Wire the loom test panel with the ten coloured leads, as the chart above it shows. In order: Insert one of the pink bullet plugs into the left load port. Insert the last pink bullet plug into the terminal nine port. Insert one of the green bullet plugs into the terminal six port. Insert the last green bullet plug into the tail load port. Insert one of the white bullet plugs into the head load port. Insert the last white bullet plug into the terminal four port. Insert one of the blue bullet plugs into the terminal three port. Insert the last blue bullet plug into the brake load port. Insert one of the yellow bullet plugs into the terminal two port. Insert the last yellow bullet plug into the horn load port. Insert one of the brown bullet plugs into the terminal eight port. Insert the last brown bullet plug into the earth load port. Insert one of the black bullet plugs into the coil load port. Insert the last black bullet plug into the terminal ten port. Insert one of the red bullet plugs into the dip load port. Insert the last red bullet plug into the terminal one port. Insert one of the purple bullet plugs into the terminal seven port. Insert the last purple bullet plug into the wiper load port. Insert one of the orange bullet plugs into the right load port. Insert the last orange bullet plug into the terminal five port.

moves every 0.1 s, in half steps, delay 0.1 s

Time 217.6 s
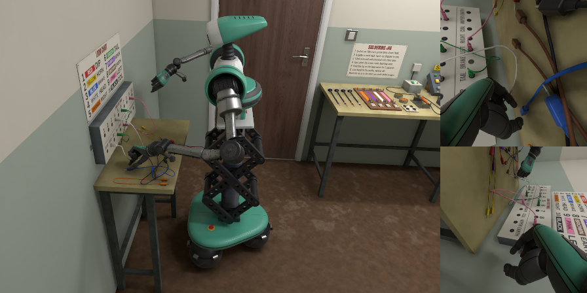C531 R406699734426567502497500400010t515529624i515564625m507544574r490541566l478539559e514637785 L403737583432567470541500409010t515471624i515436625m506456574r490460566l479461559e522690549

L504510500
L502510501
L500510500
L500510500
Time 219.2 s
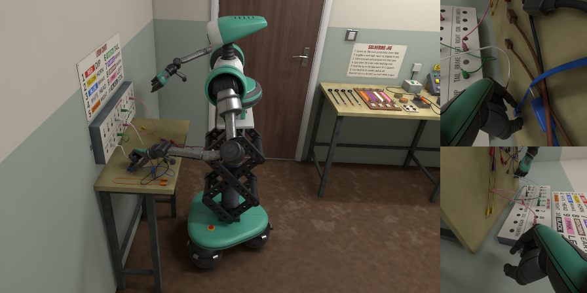C531 R406699734426567502497500400010t515529624i515564625m507544574r490541566l478539559e514637785 L403740583432567470541500409010t514471624i515435625m506456574r490460566l478461559e522691551

Li500505500
L500502500t500496500i500505500
Lt500497500i500505500
L502502501501498498500t501497500i501505500
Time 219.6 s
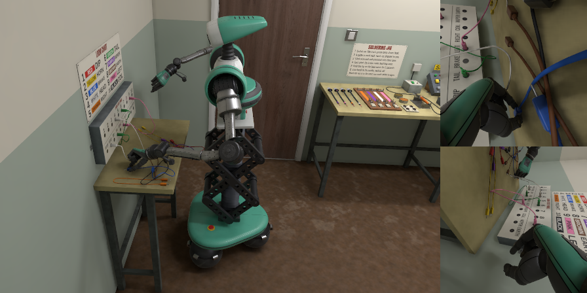C531 R406699734426567502497500400010t515529624i515564625m507544574r490541566l478539559e515637785 L402740583432567470541500409004t515467624i515440626m506456574r490460566l478461559e521692551

Lt500497501i501507500
Lt500497499i501507498
Lt501484495i503518493m500500497r500500498l500500498
Lt503473489i506529487r500500497l501500497
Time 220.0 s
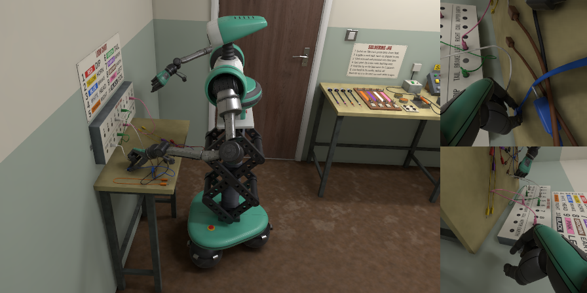C531 R406699734426567502497500400010t515529624i515564625m507544574r490541566l478539559e515637785 L402740583432567469541500409002t515466625i516442626m506456574r490460566l478461559e521692551

Lt503470487i506531485m500500497
Lm500500497r500500497l501499497
Li506531485m500500497r500500497
L503500499m500500497l500500498
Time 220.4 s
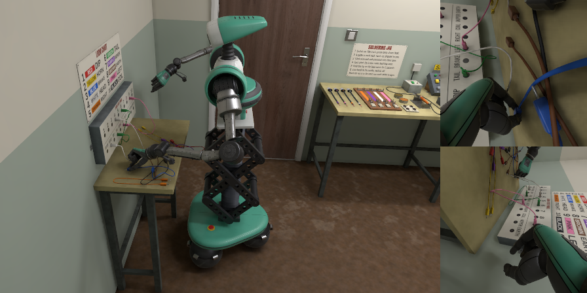C531 R406699734426567502497500400010t515529624i515564625m507544574r490541566l478539559e515637785 L402740583432567469541500409000t514464624i516443626m506456570r490460562l479460556e521692551

L513492499m500500497r500500497l500500498
L527478497
L538460495503502499500t504478492i504524490m500500497r500499497l500499498
L550448493505504498500t503486496i503516494m500500497l500499498e539450466
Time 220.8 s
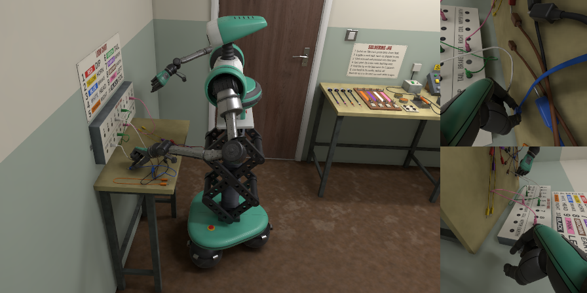C531 R406699734426567502497500400010t515529624i515564625m507544574r490541566l478539559e514637785 L406737583433567470541500409000t513464624i516444626m506456567r490460559l479460553e524691551

L558438488508504495500t503485495i503518493r500499498e543428454
L564430484511506494500t504482494i503521492m500499498l500499499e548414454
L568426485514508492500t503478492i502523490m500499498r499499499l500499499e553410462
L566422484514510490500t504476490i504526488e563440492
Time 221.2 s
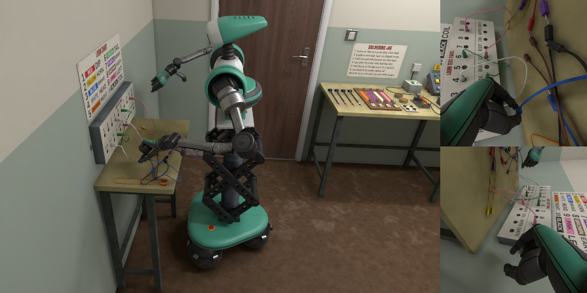C531 R406699734426567502497500400010t515529624i515564625m507544574r490541566l478539559e514637785 L419723580434572477538505408000t514464624i516443626m506455564r490459557l478459551e534677542

L565412482515510489500t504473489i506529486r499499499e574498535
L563400481515510489500t505471487i505531484r500498499e566538557
L547390488512510490500e528528534
L525382497509510488500e488502493
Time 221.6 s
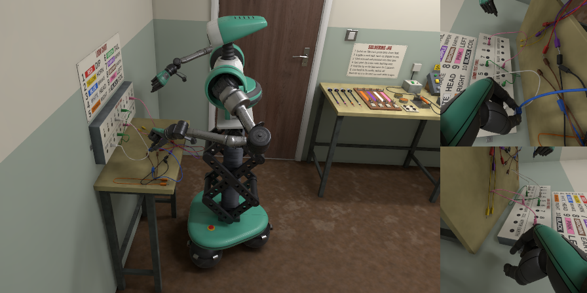C531 R406699734426567502497500400010t515529624i515564625m507544574r490541566l478539559e514637785 L433704577439578490532513406000t513464624i516444626m506455563r490457556l478458551e548673547

L500378504502508488500t505471487
L483378511500506489500
L469378518497506490500
L462382522495504492500
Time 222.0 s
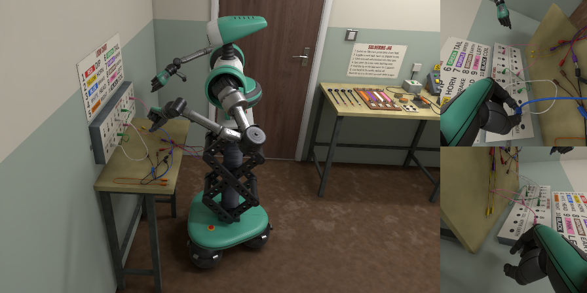C531 R406699734426567502497500400010t515529624i515564625m507544574r490541566l478539559e515637785 L432678579444583495527512405000t513464624i517444626m506455563r490457556l478458551e540671541

L455384523494502493500
L451386526493502495500
L449388528493502497500
L449390528493504497500
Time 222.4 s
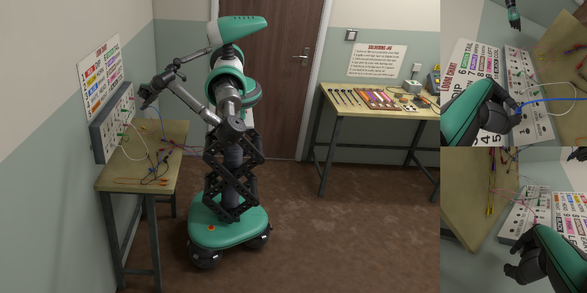C531 R406699734426567502497500400010t515529624i515564625m507544574r490541566l478539559e515637785 L422653584449585492526507404000t513464624i517444626m506455563r490457556l478458551e518653530

L451390528493504497500
L460396527494506500500
L501442515497512507500
L543498499503518514500
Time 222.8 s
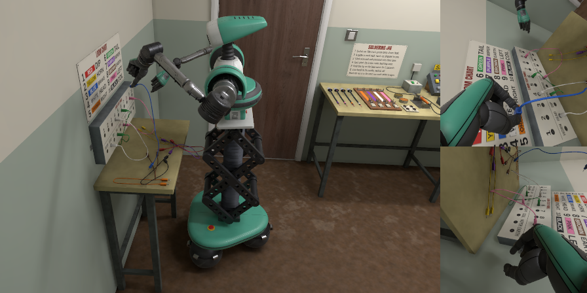C531 R406699734426567502497500400010t515529624i515564625m507544574r490541566l478539559e515637785 L413631590450586490521502402000t513464624i517444626m506455563r490457556l478458551e501630530

L569548481509518516500
L578580474511516515500e591632498
L578598476512514513500e604638518
L569606481512512513500e608634541
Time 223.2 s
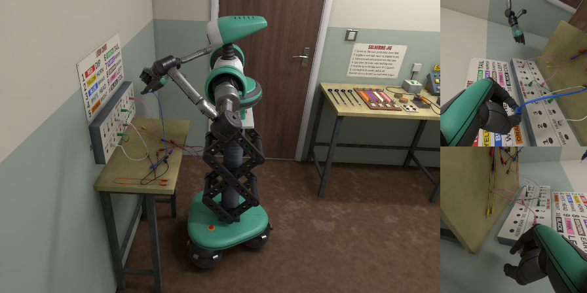C531 R406699734426567502497500400010t515529624i515564625m507544574r490541566l478539559e515637785 L427643587439579502509509401000t513464624i517444626m506455563r490457556l478458551e513647529

L555612491510510512500e604622559
L536614501506510513500e591592565
L501606520500508511500
L465596536494506511500
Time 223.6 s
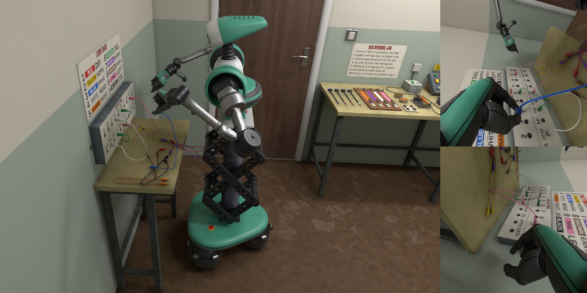C531 R406699734426567502497500400010t515529624i515564625m507544574r490541566l478539559e515637785 L437666586432572511500516401000t513464624i517444626m506455563r490457556l478458551e535673540

L433578547490502509500
L413562555486500508500e424436447
L404550555485500505500e391402437
L401544552487500506500e372378447
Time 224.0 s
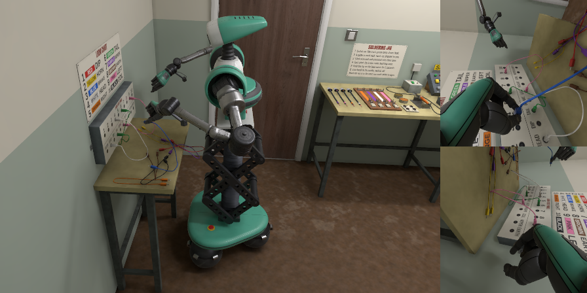C531 R406699734426567502497500400010t515529624i515564625m507544574r490541566l478539559e515637785 L422682597428569507497507400000t513464624i517444626m506455563r490457556l478458551e529668536

L403534540490500505500e367358468
L409524530492498503500e371346496
L421514517e393368517
L431506506t504471487e417414526
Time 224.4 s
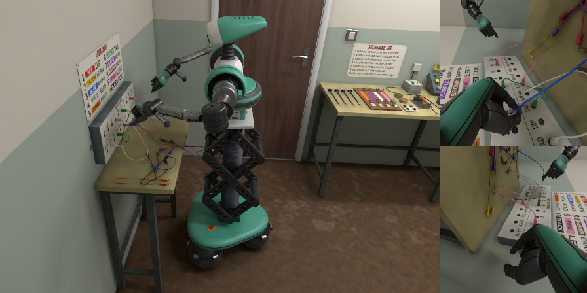C531 R406699734426567502497500400010t515529624i515564625m507544574r490541566l478539559e515637785 L404689604426568503497501400000t513464624i517444626m506455563r490457556l478458551e502639529

L446500501499500502500
L463498503
L480498501t506474489i505529486
Lt506482494i503521491
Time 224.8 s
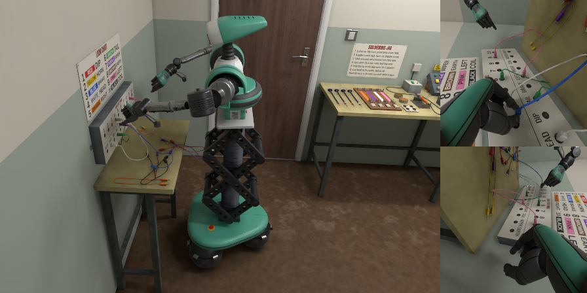C531 R406699734426567502497500400010t515529624i515564625m507544574r490541566l478539559e514637785 L392690605426567502497500400000t510463624i517444626m506455563r490457556l478458551e489627533

Lt507487496i502516494
L499498502
hold
hold
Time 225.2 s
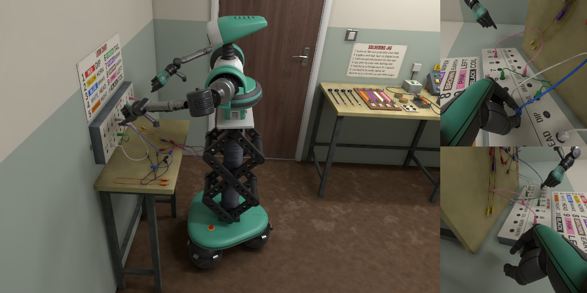C531 R406699734426567502497500400010t515529624i515564625m507544574r490541566l478539559e514637785 L391690605426567502497500400000t512465624i516444626m506455563r490457556l478458551e488627534

hold
hold
hold
hold
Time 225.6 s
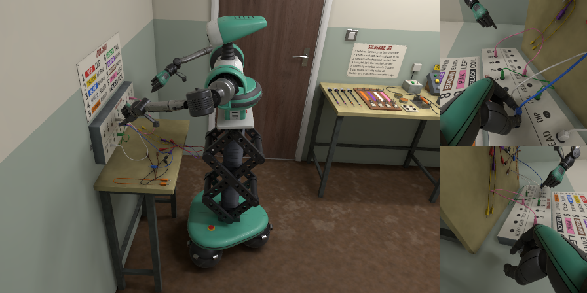C531 R406699734426567502497500400010t515529624i515564625m507544574r490541566l478539559e514637785 L391690605426567502497500400001t513465624i516444626m506455563r490457556l478458551e488627534

hold
Lt502485495
hold
L500500500501494498500
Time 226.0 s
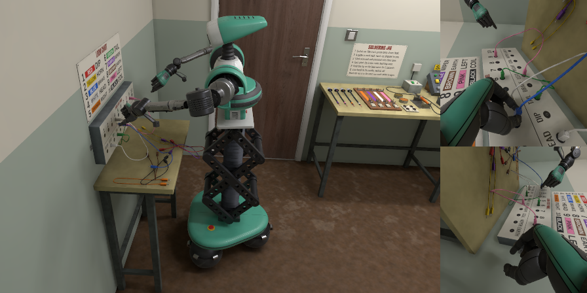C531 R406699734426567502497500400010t515529624i515564625m507544574r490541566l478539559e514637785 L391690605426567502497500400001t513465624i516444626m506455563r490457556l478458551e488627534

L498502499500482496500
L494500493500478496500
L490498492t502482494i503519492
L488500498t503479493i504522491
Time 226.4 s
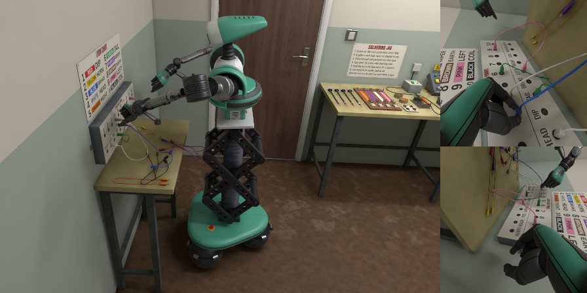C531 R406699734426567502497500400010t515529624i515564625m507544574r490541566l478539559e515637785 L390690604427569494508500400001t513465624i516444626m506455563r490457556l478458551e484615539

L483500500t503485495i503516494
L481500499
L483498500
L489498502
